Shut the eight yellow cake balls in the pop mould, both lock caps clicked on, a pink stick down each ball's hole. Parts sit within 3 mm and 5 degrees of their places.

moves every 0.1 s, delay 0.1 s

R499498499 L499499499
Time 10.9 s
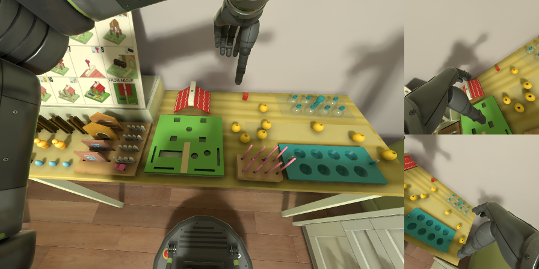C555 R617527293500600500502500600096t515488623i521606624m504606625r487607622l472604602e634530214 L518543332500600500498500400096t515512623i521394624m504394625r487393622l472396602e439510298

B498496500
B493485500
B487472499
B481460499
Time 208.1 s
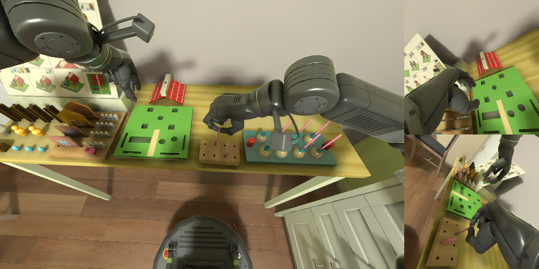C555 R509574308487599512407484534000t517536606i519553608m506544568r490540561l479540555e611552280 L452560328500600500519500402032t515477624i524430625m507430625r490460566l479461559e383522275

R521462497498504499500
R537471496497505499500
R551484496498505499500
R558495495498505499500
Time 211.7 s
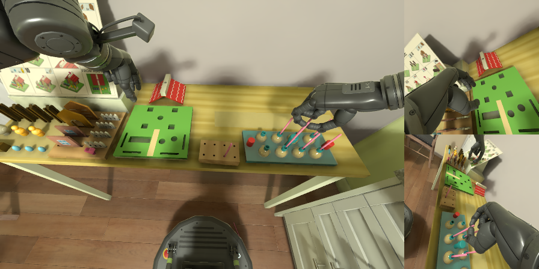C555 R561567305490599508414487550000t518537606i520552608m506544567r490541560l479541554e635546235 L452560328500600500519500402032t515477624i524430625m507430625r490460566l479461559e383522276

R500512498
R500514499
R500511499
hold
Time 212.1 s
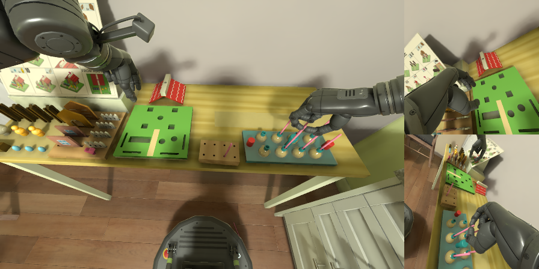C555 R561573305490599508414488550000t518537606i520552608m506544567r490541560l479541554e635547233 L452560328500600500519500402032t515477624i524430625m507430625r490460566l479461559e383522276

hold
hold
R499502499t501505498i500496497m500501499r500501499l500500499
R499505499i500495497m500501498r500501498l500500498
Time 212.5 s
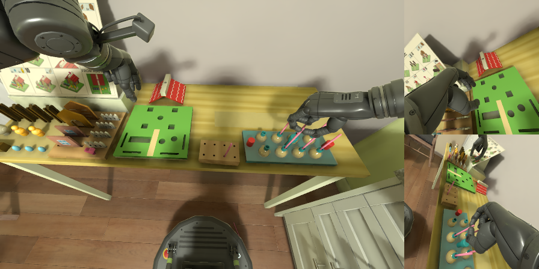C555 R561573305490599508414487550000t518537606i519552608m506544567r490541560l479541554e635547233 L452560328500600500519500402032t515477624i524430625m507430625r490460566l479461559e383522276

R499509499m500501497r500501497
R500511499i501495497l500501498
R500513498m500500498r499501498
R500513499l500501499
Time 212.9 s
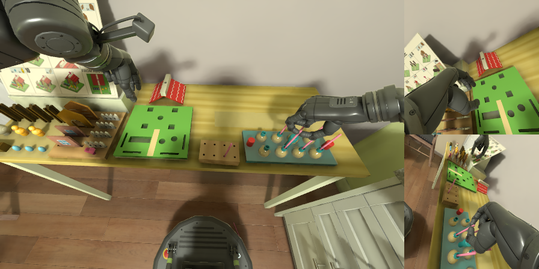C555 R561577305490599508414487550000t518537606i519552608m506545564r490542557l478541552e635547232 L452560328500600500519500402032t515477624i524430625m507430625r490460566l479461559e383522276

R500510499
hold
hold
hold
